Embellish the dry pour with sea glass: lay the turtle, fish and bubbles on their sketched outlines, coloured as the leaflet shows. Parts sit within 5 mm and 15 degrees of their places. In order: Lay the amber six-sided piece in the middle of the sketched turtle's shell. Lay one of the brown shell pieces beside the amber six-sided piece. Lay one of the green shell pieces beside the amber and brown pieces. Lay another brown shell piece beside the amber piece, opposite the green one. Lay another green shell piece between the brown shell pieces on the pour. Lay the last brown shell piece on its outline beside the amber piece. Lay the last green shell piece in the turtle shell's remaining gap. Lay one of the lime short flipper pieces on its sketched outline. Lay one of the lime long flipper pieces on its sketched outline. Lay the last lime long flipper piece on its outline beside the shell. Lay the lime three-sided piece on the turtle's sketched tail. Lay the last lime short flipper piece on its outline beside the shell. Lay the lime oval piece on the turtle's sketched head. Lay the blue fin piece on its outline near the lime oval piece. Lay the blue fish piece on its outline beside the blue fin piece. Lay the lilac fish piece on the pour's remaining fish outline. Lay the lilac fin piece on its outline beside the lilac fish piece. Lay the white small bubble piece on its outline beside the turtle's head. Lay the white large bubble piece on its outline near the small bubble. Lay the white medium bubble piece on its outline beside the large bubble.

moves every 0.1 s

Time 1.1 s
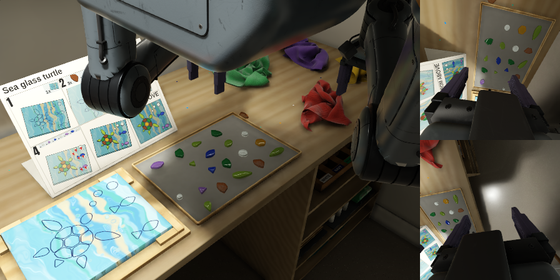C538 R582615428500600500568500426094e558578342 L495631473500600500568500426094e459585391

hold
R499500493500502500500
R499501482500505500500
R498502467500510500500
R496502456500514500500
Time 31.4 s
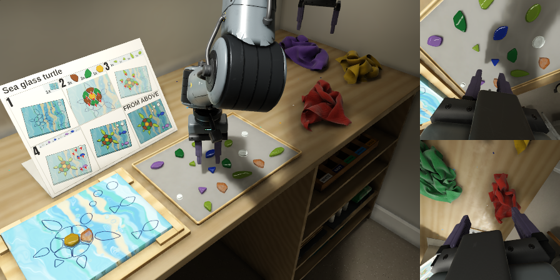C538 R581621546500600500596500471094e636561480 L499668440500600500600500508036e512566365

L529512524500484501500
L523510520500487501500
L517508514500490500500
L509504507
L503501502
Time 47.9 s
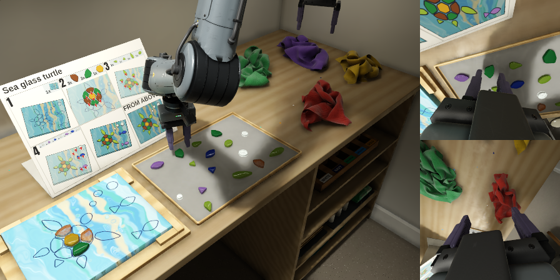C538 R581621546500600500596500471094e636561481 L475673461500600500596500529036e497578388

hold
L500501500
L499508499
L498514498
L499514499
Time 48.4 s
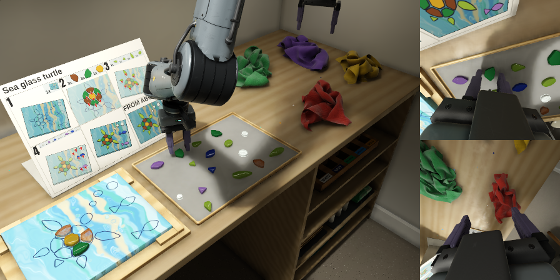C538 R581621546500600500596500471094e636561480 L475676461500600500596500529036e497578388

L499510500
hold
L500501500
L500500500500500500473
L500501500
L500501500
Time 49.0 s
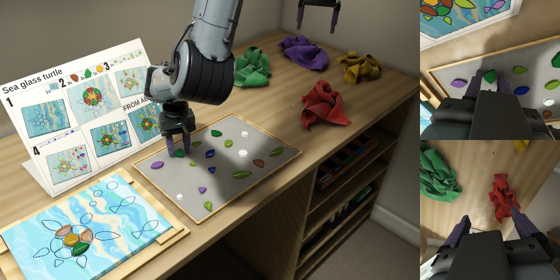C538 R581621546500600500596500471094e636561480 L475679461500600500596500529036e496578389

hold
hold
hold
hold
hold
L500493500
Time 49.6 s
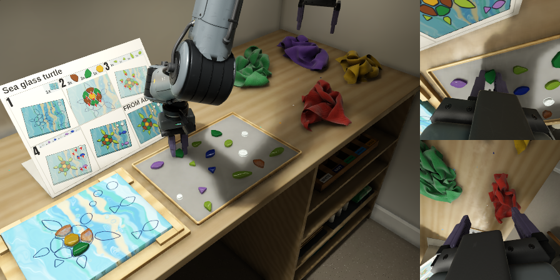C538 R581621546500600500596500471094e636561480 L475679461500600500596500529023e496578389

L499485499500499500500
L495477493499493501500
L489472485499487503500
L481477474499484503500
L474485464498484503500
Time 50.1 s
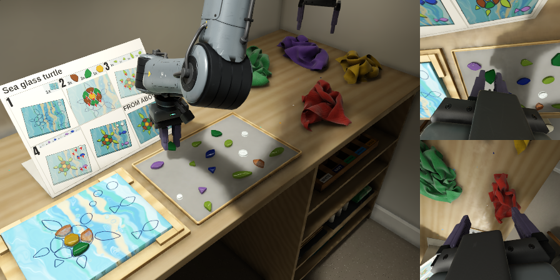C538 R581621546500600500596500471094e636561480 L469667452497600498588504548023e501576383

L470492460498484503500
L469498458498484503500
L469500458498484503500
L469500458498484503500
L470500459498484502500
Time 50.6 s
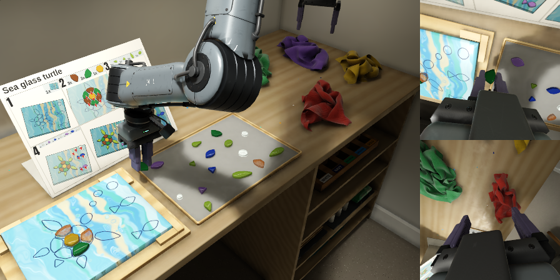C538 R581621546500600500596500471094e636561480 L453666428493600493569510572023e504572374

L470500459497484502500
L470500458497484502500
L470500457497484502500
L470500458497484502500
L470501459497484502500
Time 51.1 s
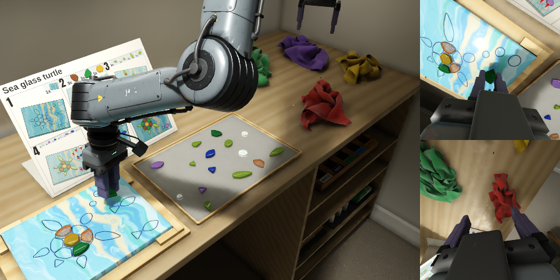C538 R581621546500600500596500471094e636561480 L437666404493599486543516589023e502570371

L470502459497484502500
L472502461497485502500
L478502469497488501500
L485502479498491500500
L493501490499495500500
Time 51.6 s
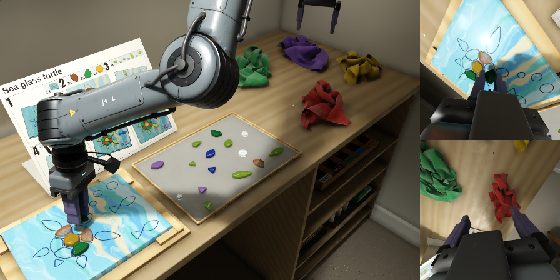C538 R581621546500600500596500471094e636561480 L425667387496598480521520596023e496569373

L498500497
hold
hold
L500505500
L499511499
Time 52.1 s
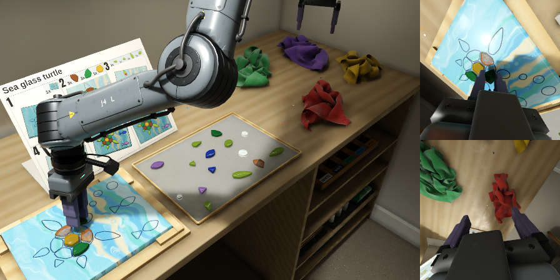C538 R581621546500600500596500471094e636561480 L425669387496598480521521596023e495569373

L499512500
L500510500500500501510
L500506500500500501506
L500503500
hold
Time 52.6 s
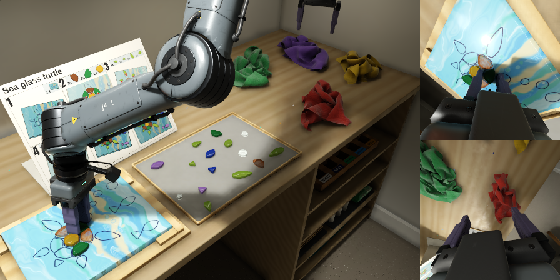C538 R581621546500600500596500471094e636561480 L425672387495598480521521595033e494570374

hold
hold
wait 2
L501493500
L503486501
L514484508501503499500
